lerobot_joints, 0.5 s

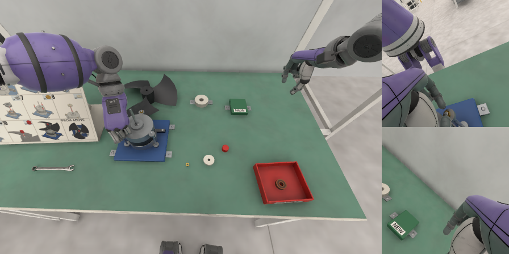R joints 86 64 -71 104 65 -61 29, 530 -268 202, 0 0 -100, 97 23 0, 22, tips 15 21 124, 15 73 126, 7 43 74, -10 40 66. L joints 100 49 -108 89 114 -90 -125, 382 254 91, 4 7 -100, 95 31 6, 5, tips 17 -32 106, 18 -62 108, 7 -43 70, -10 -41 61. Torso joints 503. Base. Head 4 55. Camera 115 5 537, 57 4 -82, 8 -100 0
{"right_j1.pos": 86.3, "right_j2.pos": 64.2, "right_j3.pos": -70.7, "right_j4.pos": 104.2, "right_j5.pos": 65.2, "right_j6.pos": -60.7, "right_j7.pos": 29.2, "right_grip.pos": 23, "right_thumb_x.pos": 14.8, "right_thumb_y.pos": 20.7, "right_thumb_z.pos": 124.4, "right_index_x.pos": 15.1, "right_index_y.pos": 73.1, "right_index_z.pos": 125.7, "right_middle_x.pos": 6.7, "right_middle_y.pos": 43.3, "right_middle_z.pos": 73.9, "right_ring_x.pos": -9.8, "right_ring_y.pos": 39.9, "right_ring_z.pos": 65.8, "left_j1.pos": 100.4, "left_j2.pos": 49.1, "left_j3.pos": -107.6, "left_j4.pos": 88.6, "left_j5.pos": 113.7, "left_j6.pos": -90.0, "left_j7.pos": -125.2, "left_grip.pos": 6, "left_thumb_x.pos": 17.0, "left_thumb_y.pos": -32.0, "left_thumb_z.pos": 106.1, "left_index_x.pos": 17.9, "left_index_y.pos": -61.9, "left_index_z.pos": 107.8, "left_middle_x.pos": 6.7, "left_middle_y.pos": -42.9, "left_middle_z.pos": 69.5, "left_ring_x.pos": -9.8, "left_ring_y.pos": -41.3, "left_ring_z.pos": 60.8, "t1.pos": 503.5, "forward.pos": 0.0, "left.pos": 0.0, "turn_left.pos": 0.0, "pan.pos": 4.3, "tilt.pos": 55.1}

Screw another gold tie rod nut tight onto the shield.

{"right_j1.pos": 86.2, "right_j2.pos": 64.1, "right_j3.pos": -70.7, "right_j4.pos": 104.1, "right_j5.pos": 65.2, "right_j6.pos": -60.7, "right_j7.pos": 29.1, "right_grip.pos": 23, "right_thumb_x.pos": 14.9, "right_thumb_y.pos": 20.5, "right_thumb_z.pos": 124.4, "right_index_x.pos": 15.1, "right_index_y.pos": 72.2, "right_index_z.pos": 125.7, "right_middle_x.pos": 6.6, "right_middle_y.pos": 44.0, "right_middle_z.pos": 73.3, "right_ring_x.pos": -9.8, "right_ring_y.pos": 39.9, "right_ring_z.pos": 65.9, "left_j1.pos": 99.1, "left_j2.pos": 64.4, "left_j3.pos": -106.8, "left_j4.pos": 95.7, "left_j5.pos": 121.8, "left_j6.pos": -63.1, "left_j7.pos": -84.4, "left_grip.pos": 6, "left_thumb_x.pos": 17.1, "left_thumb_y.pos": -32.5, "left_thumb_z.pos": 106.0, "left_index_x.pos": 17.9, "left_index_y.pos": -62.1, "left_index_z.pos": 107.8, "left_middle_x.pos": 5.7, "left_middle_y.pos": -43.1, "left_middle_z.pos": 73.7, "left_ring_x.pos": -9.7, "left_ring_y.pos": -40.2, "left_ring_z.pos": 65.4, "t1.pos": 503.9, "forward.pos": 0.0, "left.pos": -0.1, "turn_left.pos": 0.0, "pan.pos": 4.4, "tilt.pos": 55.1}
